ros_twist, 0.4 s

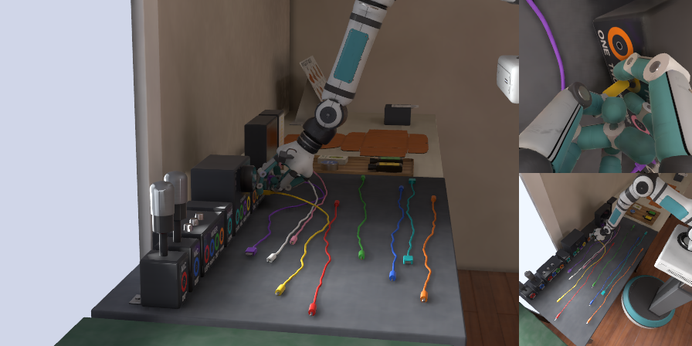R 706 60 39, 59 0 -81, 26 -95 18, 25, tips 0 14 125, 27 -10 146, 15 26 147, 15 -11 103, 22 8 79. Base. Camera 360 1984 519, 19 -96 -21, -98 -19 0

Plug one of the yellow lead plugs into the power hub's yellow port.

twist: {linear: {x: -0.023, y: 0.000, z: -0.001}, angular: {x: 0.00, y: 0.12, z: 0.00}}
gripper: {position: 0.036}
thumb: {thumb_x: 0.000, thumb_y: 0.000, thumb_z: 0.000}
index: {index_x: 0.008, index_y: -0.028, index_z: -0.009}
middle: {middle_x: -0.004, middle_y: 0.008, middle_z: -0.009}
ring: {ring_x: 0.000, ring_y: 0.000, ring_z: 0.000}
little: {little_x: 0.000, little_y: 0.000, little_z: 0.000}
cmd_vel: {linear: {x: 0.000, y: 0.000}, angular: {z: 0.000}}
